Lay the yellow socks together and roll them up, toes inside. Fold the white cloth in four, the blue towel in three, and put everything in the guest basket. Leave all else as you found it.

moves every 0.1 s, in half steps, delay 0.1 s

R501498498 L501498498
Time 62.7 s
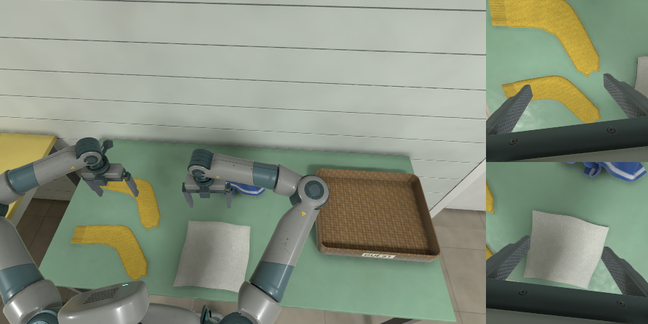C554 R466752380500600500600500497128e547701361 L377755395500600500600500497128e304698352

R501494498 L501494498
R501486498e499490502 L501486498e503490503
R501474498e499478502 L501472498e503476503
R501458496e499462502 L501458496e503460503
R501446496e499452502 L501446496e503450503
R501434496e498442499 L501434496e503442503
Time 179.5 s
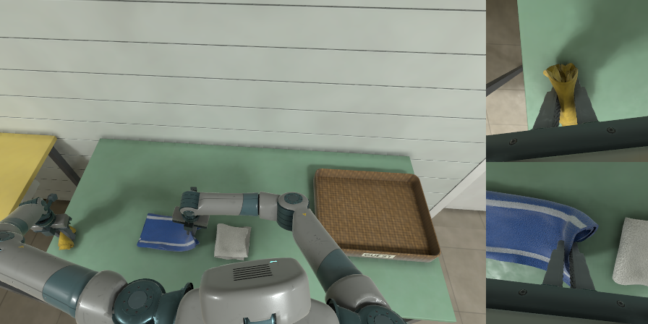C554 R443794371485599503597516484010e537719356 L312806371500600500600500510020e345686311

L503498497500500500490
L503498499500500500490
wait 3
R512480502 L516480497502502501500
R525460507499500497500 L533458497500506500500
R550426515500498494500e529454527 L561422496500512500500
R569398520499498491500e540430537 L586390496500516500500
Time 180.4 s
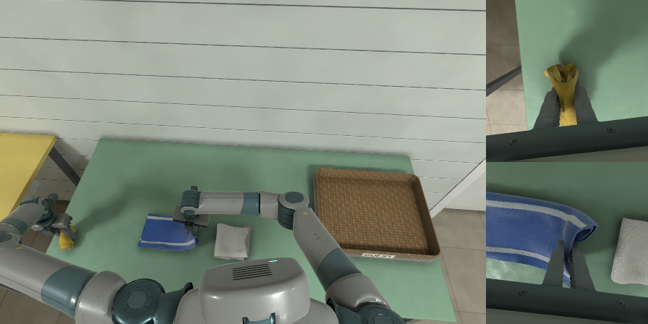C554 R444791371485599503598515484010e539718357 L314804371500600500600500508020e344684309

R586374528498496489500e551416541 L605366497500520500500
R592362528496496486500 L615358498500522500500
R595358531496494486500 L625368500499522497500
R597358532497496484500 L636390499499520496500
R603368534496496486500 L655424500498514493500
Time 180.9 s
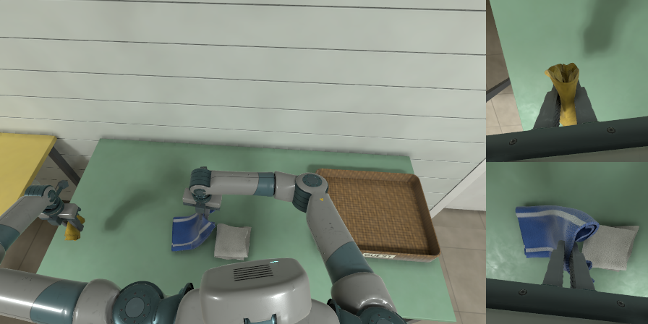C554 R460767377492600502599508486010e551702365 L334779371499600501600501495020e340678292

R610380537498496489500 L673454497497508490500
R625402542497496490500e586432514 L685476498498504489500
R640424549 L692488498498504489500
R651442553 L694492498498502487500
R657452555 L694494496498502487500
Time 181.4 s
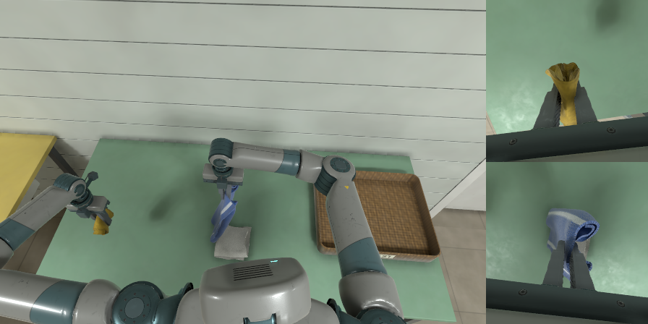C554 R484743386499600500599501489010e568687369 L368768371504600500599496490020e340677293

R658458556 L694494496498502487500
R658458556 L694494496498502487500e528498607
R658460556 L694496496496502486500e540496620
R660460557 L694494498496502486500e548496627
R660460557e603448466 L694496496496502486500e559500633
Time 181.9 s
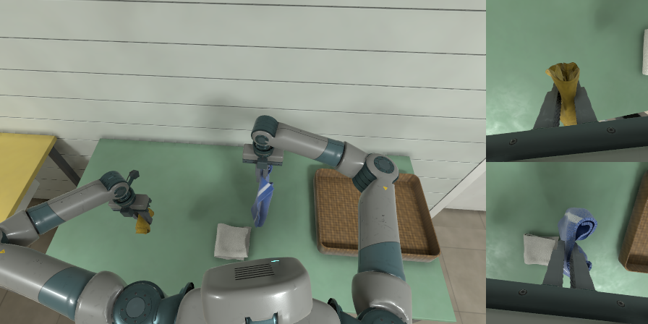C554 R517734398499600500599501489010e595682365 L408767371511599500599489490019e345677312

R658460556e596440464 L694494496498502487500e572506638
R658458558e588446461 L694494496498502487500e587504643
R659460554 L694494496498502487500
R661468548 L694494496498502487500
R661480538 L694496496498500487500
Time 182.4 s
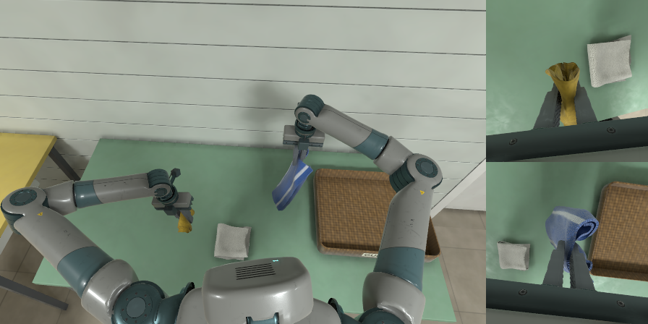C554 R550726410499600500599501489010e616673357 L448766372518598498598481489019e360677340

R658504520 L694496496498500487500e634522624
R649528504 L694494496498500487500e642518616
R632554492501500503500 L692494496500502487500
R615576487502500505500e565540449 L692494496500502487500
R595586489502500507500 L692492498498500487500
